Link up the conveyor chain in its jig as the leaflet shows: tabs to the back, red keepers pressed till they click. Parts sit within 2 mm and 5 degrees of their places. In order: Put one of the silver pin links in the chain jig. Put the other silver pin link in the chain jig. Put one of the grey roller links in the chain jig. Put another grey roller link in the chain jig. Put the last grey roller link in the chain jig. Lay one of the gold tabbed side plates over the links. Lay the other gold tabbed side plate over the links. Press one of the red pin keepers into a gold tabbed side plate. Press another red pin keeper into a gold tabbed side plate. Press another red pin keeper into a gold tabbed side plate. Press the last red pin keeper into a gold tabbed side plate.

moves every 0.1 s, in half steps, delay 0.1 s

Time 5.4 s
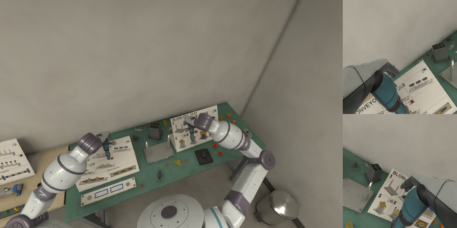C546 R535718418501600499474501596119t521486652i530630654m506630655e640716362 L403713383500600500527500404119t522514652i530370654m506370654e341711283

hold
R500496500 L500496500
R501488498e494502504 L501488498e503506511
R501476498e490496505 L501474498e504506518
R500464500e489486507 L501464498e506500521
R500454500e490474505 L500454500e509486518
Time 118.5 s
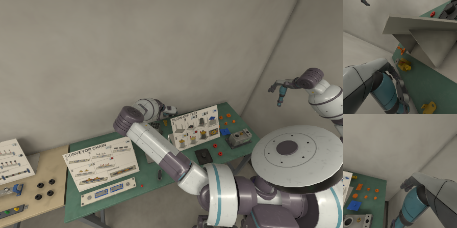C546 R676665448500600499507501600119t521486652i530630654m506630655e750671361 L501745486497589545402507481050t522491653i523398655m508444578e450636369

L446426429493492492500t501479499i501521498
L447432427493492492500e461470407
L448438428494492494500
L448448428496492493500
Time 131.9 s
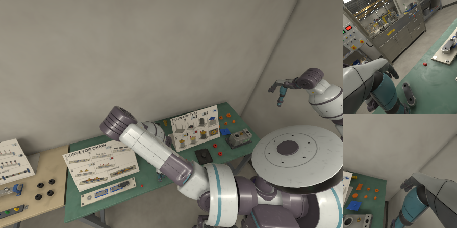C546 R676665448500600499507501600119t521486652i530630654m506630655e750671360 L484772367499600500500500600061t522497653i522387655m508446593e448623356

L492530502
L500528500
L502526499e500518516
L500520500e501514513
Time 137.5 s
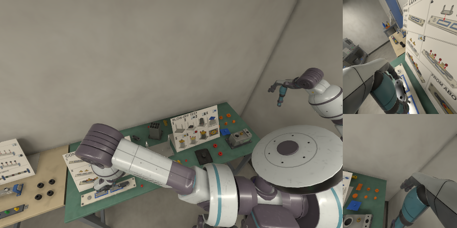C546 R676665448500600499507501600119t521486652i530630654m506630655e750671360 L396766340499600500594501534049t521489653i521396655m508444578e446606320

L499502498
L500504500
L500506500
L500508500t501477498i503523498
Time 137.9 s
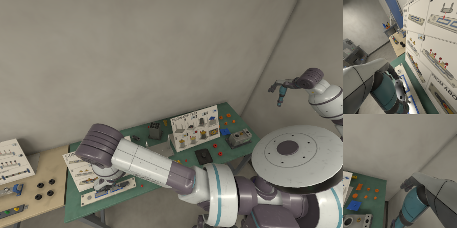C546 R676665448500600499507501600119t521486652i530630654m506630655e750671360 L396767340499600500594501534050t521490653i521396655m508444578e445607320

L502508499t501476498i503524498
L502510499
L500510500
L500512500
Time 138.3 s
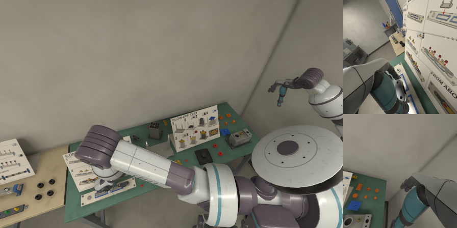C546 R676665448500600499507501600119t521486652i530630654m506630655e750671360 L396769340499600500594501534049t521489653i522396655m508444578e444608320

L500510500
L500512500
L500510500
L500512500
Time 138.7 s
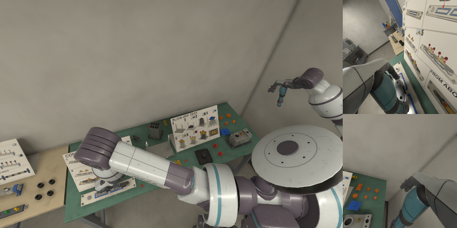C546 R676665448500600499507501600119t521486652i530630654m506630655e750671360 L396772340499600500594501534049t521489653i522396655m508444578e442611320

L500510500
L500510500
L500510500
L500510500
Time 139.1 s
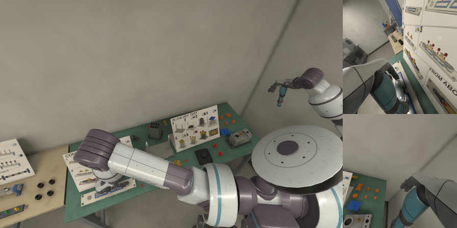C546 R676665448500600499507501600119t521486652i530630654m506630655e750671360 L396775340499600500594501534049t521490653i522396655m508444578e441613320

L500510500
L500508500
hold
hold
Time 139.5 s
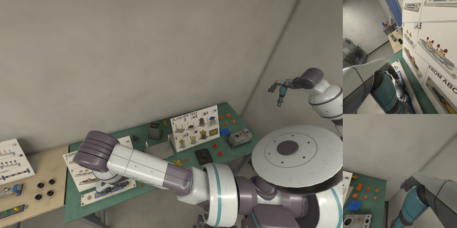C546 R676665448500600499507501600119t521486652i530630654m506630655e750671360 L396776340499600500594501534049t521489653i522396655m508444578e440615320

hold
L500500500t502479498i502520498
Lt501491500i501508500
Lt500501500i500499500
hold
Lt500501500
Li500499500
Lt500501500
L500492500
L500482500
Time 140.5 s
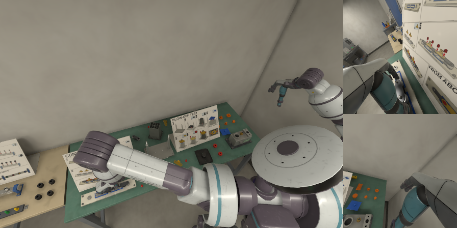C546 R676665448500600499507501600119t521486652i530630654m506630655e750671360 L396776340499600500594501534054t521492653i522393655m508444578e440615320

L500470500
L502464499
L511456503500492500500m500501506
L522450511501484502500t500501500i500498500m500501507
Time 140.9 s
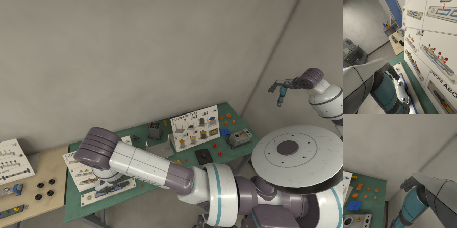C546 R676665448500600499507501600119t521486652i530630654m506630655e750671360 L396770340499600500594501535054t521493653i522393655m508444578e443610320

L534442524501472502500t501504500i500495500m500500507
L544436533501466502500t501505500i500494500m500500508
L549430539500460500500t500504500m500500507e547448526
L549430541500460500500t500502500m500501506
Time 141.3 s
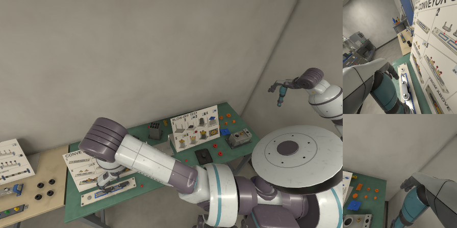C546 R676665448500600499507501600119t521486652i530630654m506630655e750671361 L404756346497600501583502556060t522497653i522388655m508445590e452598323

L546430545502460499500
L544428549502460499500e516476471
L540428551502460499500e502488455
L538430552502460496500e485504442
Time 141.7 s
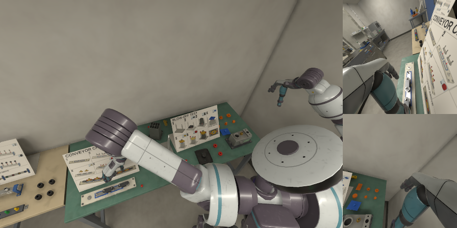C546 R676665448500600499507501600119t521486652i530630654m506630655e750671361 L414742356495600502564501576061t521497653i522387655m508446592e457592320

L535432554503460496500e487508457
L532432557502458496500e493504476
L532434560503458496500e487514485
L528436562504460495500e479520482
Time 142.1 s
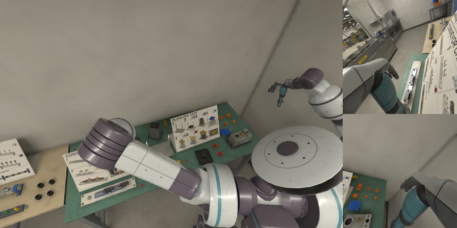C546 R676665448500600499507501600119t521486652i530630654m506630655e750671361 L421728366496600504540498592061t521497653i522387655m508446592e455593314

L525440561504460495500e481520495
L523444561503460494500e492510514
L522448563505460493500
L520452567505460493500
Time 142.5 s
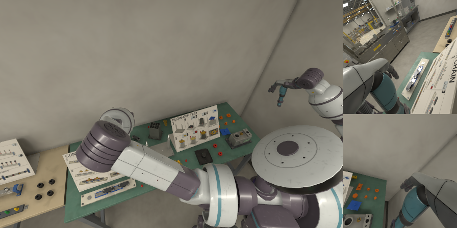C546 R676665448500600499507501600119t521486652i530630654m506630655e750671360 L426716379497600506513494599061t521497653i522387655m508446592e453595315

L518458568505460493500
L514464566505462493500
L508476546503472494500
L502490520
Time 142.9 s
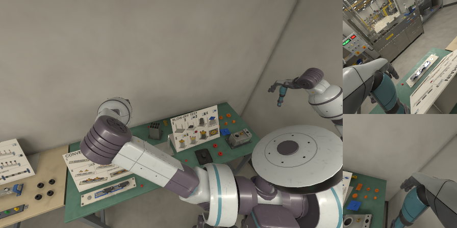C546 R676665448500600499507501600119t521486652i530630654m506630655e750671360 L429709391500600509488491599061t521497653i522387655m508446592e452597321

hold
hold
L500500500
L501496511502494499500
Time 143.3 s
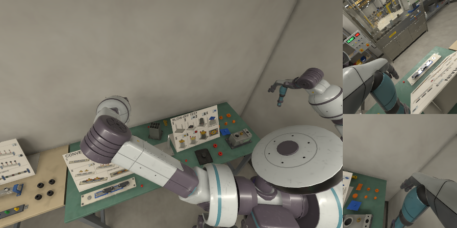C546 R676665448500600499507501600119t521486652i530630654m506630655e750671361 L429708391500600509487491599061t521497653i522387655m508446592e452598321

L505488536503480496500
L508484560503468494500
L508486571505462493500
L506494575504460491500
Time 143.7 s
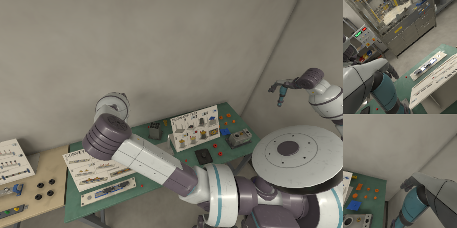C546 R676665448500600499507501600119t521486652i530630654m506630655e750671360 L431706401502599511469490594061t521497653i522387655m508446592e451601327

L503500574504460491500e490532552
L501512575505460488500e488538553
L498524577505462488500
L497538580505462488500
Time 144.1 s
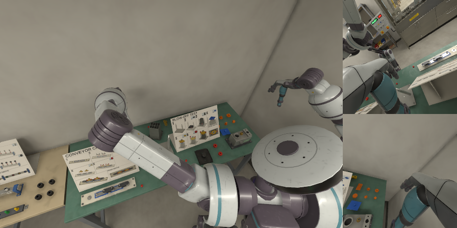C546 R676665448500600499507501600119t521486652i530630654m506630655e750671361 L432707417505599514443491582061t521497653i522387655m508446592e449608338

L493556582505462488500
L492572580506462490500
L489586575506466490500
L490594568506472490500
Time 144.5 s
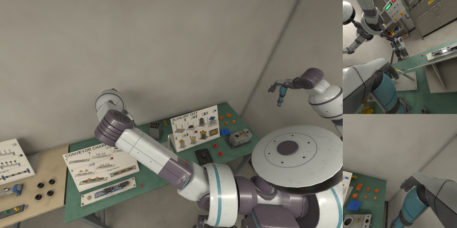C546 R676665448500600499507501600119t521486652i530630654m506630655e750671361 L431718431508598517426494567061t521497653i522387655m508446592e446618348

L491602560504476491500
L492608551505480493500
L492612543504484495500
L495614535505488497500
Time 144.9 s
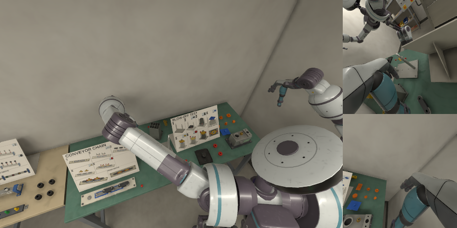C546 R676665448500600499507501600119t521486652i530630654m506630655e750671361 L429739443511597520416499554061t521497653i522387655m508446592e445635360

L496616530503490498500
L498610522503492498500
L499594514
L500572509503498501500
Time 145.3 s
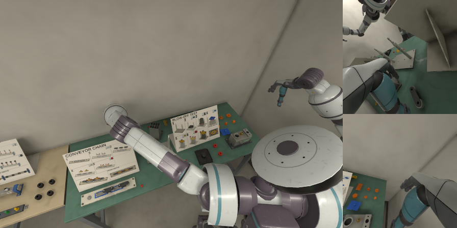C546 R676665448500600499507501600119t521486652i530630654m506630655e750671361 L429763449512597521413500549061t521497653i522387655m508446592e447653372

L501548506
L501528502
hold
hold
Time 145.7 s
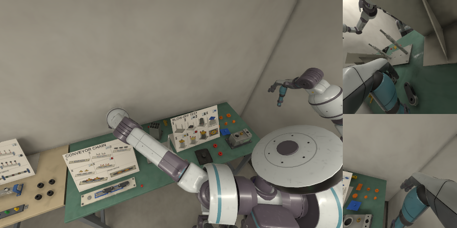C546 R676665448500600499507501600119t521486652i530630654m506630655e750671361 L429770450512597522413500549061t521497653i522387655m508446592e447658374

L500500500
hold
hold
hold
L493516495
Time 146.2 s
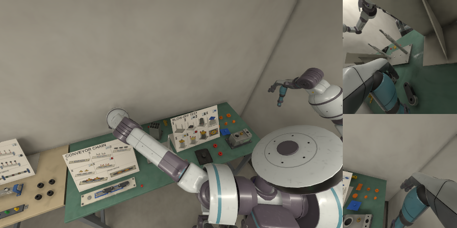C546 R676665448500600499507501600119t521486652i530630654m506630655e750671361 L429770450512597522413499549061t521497653i522387655m508446592e447657374

L486532492
L487538493
L496532500502498499500
L501528502
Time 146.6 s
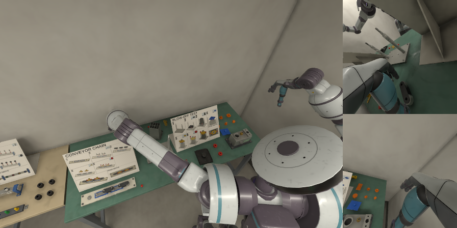C546 R676665448500600499507501600119t521486652i530630654m506630655e750671360 L427775449512597522413500549061t521497653i522387655m508446592e448661375

L501524502
L501518502
L500512500
L500508500
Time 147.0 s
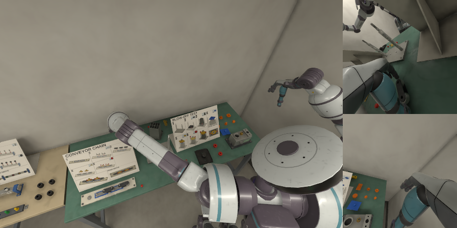C546 R676665448500600499507501600119t521486652i530630654m506630655e750671361 L428780449512597523412500548061t521497653i522387655m508446592e448665376

hold
hold
Lt500498500i500501500
Lt500495500i500504500
Lt500491500i500507500
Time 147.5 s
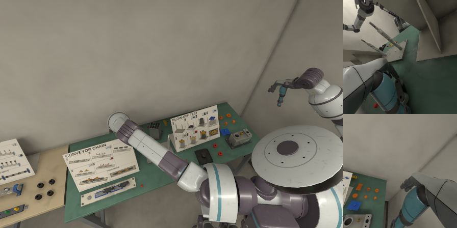C546 R676665448500600499507501600119t521486652i530630654m506630655e750671361 L427781449512597523412499548059t522496653i522388655m508446592e448666377

Lt500490500i500510500
Lt500495500i500504500
Lt500490500i501510500m500500497
Lt501481499i502519499m500501496
Lt501479499i502521499
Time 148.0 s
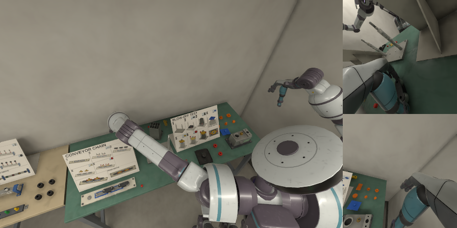C546 R676665448500600499507501600119t521486652i530630654m506630655e750671361 L427781449512597523412499548049t521489653i522394655m508446591e448666377

Lt501476498i502524498m500500496
Lm500500496
Lm500500496
Lm500500496
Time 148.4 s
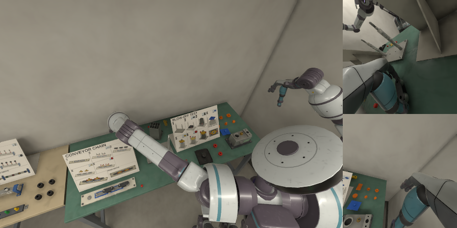C546 R676665448500600499507501600119t521486652i530630654m506630655e750671361 L427781449512597523412499548047t521488653i522395655m508446586e448665377

hold
Lt502476497m500500496
L499492498
L499480498m500499497
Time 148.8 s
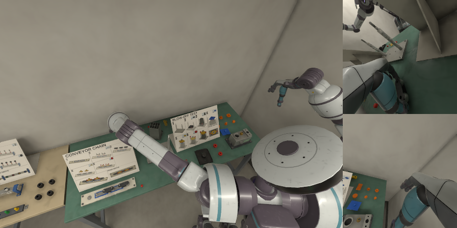C546 R676665448500600499507501600119t521486652i530630654m506630655e750671361 L427781449512597523412499548047t521488653i522395655m509446582e448665376

L497460495498498501500
L496440493498496501500t502478498i502522498m500498498
L493416488500492500500
L487400482499490498500t502479498i502521498
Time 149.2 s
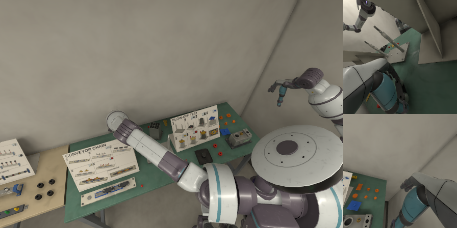C546 R676665448500600499507501600119t521486652i530630654m506630655e750671360 L427772448511597523411499546048t521488653i522395655m508445579e445657371

Re500502500 L483392473497488499500e480430445
L479392471497486499500t501480498i501520499e482432444
L475396468497484499500
L470398464497484499500
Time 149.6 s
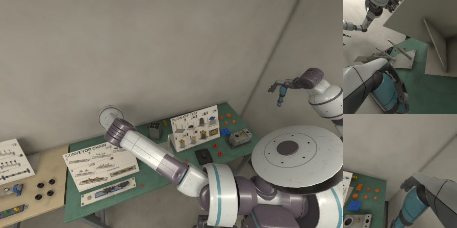C546 R676665448500600499507501600119t521486652i530630654m506630655e750671361 L423753444509597523408499539048t522488653i522395655m508444578e442646362

L467400459498484501500t501481499i502519499e487442436
L466402452498484501500i503520499e492440438
L463406447498482501500t501480498e493444435
L461410444497482499500i502521499e495450434
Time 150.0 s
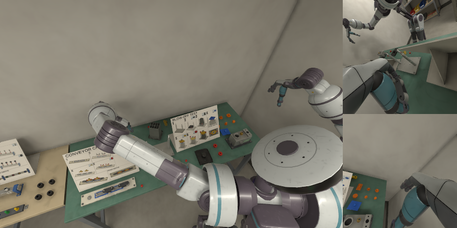C546 R676665448500600499507501600119t521486652i530630654m506630655e750671361 L416731434505597524404499527049t522488653i522395655m508444578e439631344

L457416439499480498500t501478498i502522498e498452432
L453424433500480500500
L451434425498480501500
L450438420498480501500
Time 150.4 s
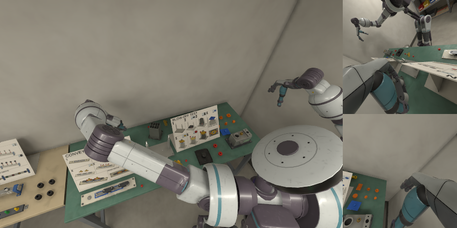C546 R676665448500600499507501600119t521486652i530630654m506630655e750671361 L406715421502597525401499512048t522488653i522395655m508444578e438622330

L449450414498478501500
L450464407500478500500t501480498i501520499
L449482402500478500500
L451496401500478500500
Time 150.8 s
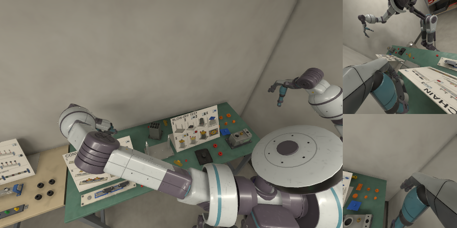C546 R676665448500600499507501600119t521486652i530630654m506630655e750671361 L396706403498597525400498497048t522488653i522395655m508444578e439615315

L453512400500480500500
L458526402500482500500
L462540404500484500500
L466548407498486501500
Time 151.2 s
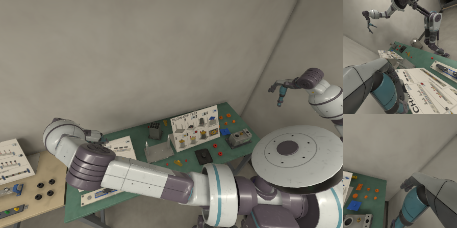C546 R676665448500600499507501600119t521486652i530630654m506630655e750671361 L387709383494597525401499483048t522488653i521395655m508444578e440614303

L469558409498488501500t501479498i503521498
L471564413500488500500
L476570417500490500500
L478574421500492500500
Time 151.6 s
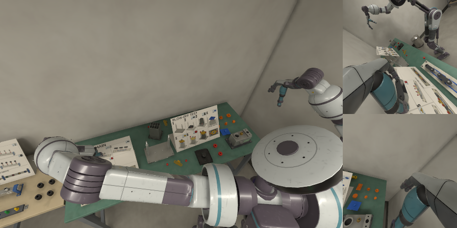C546 R676665448500600499507501600119t521486652i530630654m506630655e750671361 L380721365492596525403499474048t522488653i522395655m508444578e438617295

L482578423498494501500t501480498i501520499
L482580427498494501500t501481498i501519499e487526498
L483582429500494500500i501518499e486528503
L486586430500494500500
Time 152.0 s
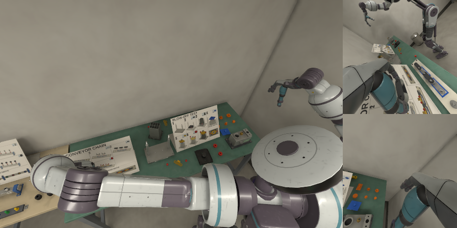C546 R676665448500600499507501600119t521486652i530630654m506630655e750671361 L377735351491596525405499470049t522488653i522395655m508444578e436621293

L488588433
L489592435498496501500
L491582443
L493570456498498501500t500482499
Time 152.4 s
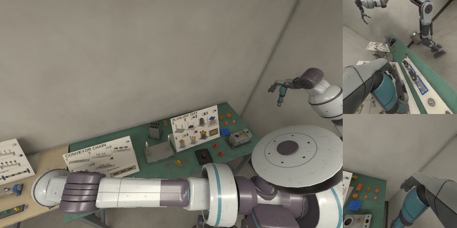C546 R676665448500600499507501600119t521486652i530630654m506630655e750671361 L373756336491596525406500467049t522488653i522395655m508444578e431633293

L496552472
L498534485498498501500
L501518493
hold
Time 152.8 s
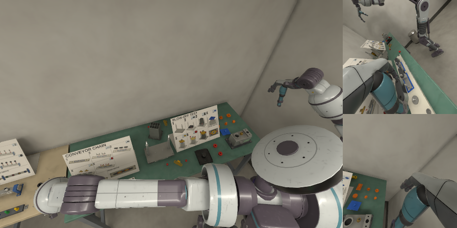C546 R676665448500600499507501600119t521486652i530630654m506630655e750671361 L372766331490597524406499466049t521488653i522395655m508444578e429638293

Lt502481498
L500498500
hold
hold
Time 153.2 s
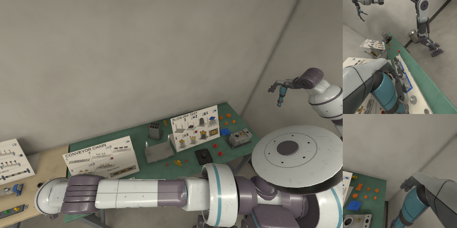C546 R676665448500600499507501600119t521486652i530630654m506630655e750671361 L372767331490597524406499466049t522488653i522395655m508444578e429638294

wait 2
L500500500500498500500t501482499i501518499
L500502500502496499500
L500504500502494499500
L500504500
